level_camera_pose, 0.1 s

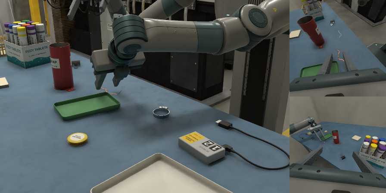R -222 200 1271, -15 47 -87, -92 25 29, 128. L -115 347 906, -31 69 65, 91 0 42, 43. Camera 383, -1 40 92, 100 2 0
R444550568485547413408525529128 L471587477469569565591500542043

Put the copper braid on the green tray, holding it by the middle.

L471588478469569565591500542029
